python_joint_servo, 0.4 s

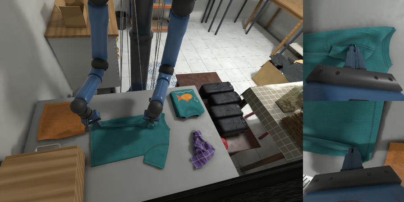R joints 5 16 81 14 -103 151, 518 -199 34, -7 24 -97, 44 -86 -25, 3. L joints -12 13 87 6 -111 12, 459 115 37, -21 -6 -98, 2 100 -6, 3. Torso joints 700. Base. Camera 933 63 900, -59 5 -81, -5 99 10
right.servo_j([0.082, 0.282, 1.418, 0.245, -1.789, 2.640])
right.gripper.move(0.003)
left.servo_j([-0.204, 0.220, 1.520, 0.106, -1.936, 0.205])
left.gripper.move(0.003)
torso.move(0.700)
base.move(0.000, 0.000, 0.000)

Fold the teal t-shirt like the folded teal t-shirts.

right.servo_j([0.083, 0.288, 1.401, 0.249, -1.774, 2.687])
right.gripper.move(0.000)
left.servo_j([-0.195, 0.242, 1.477, 0.115, -1.935, 0.184])
left.gripper.move(0.001)
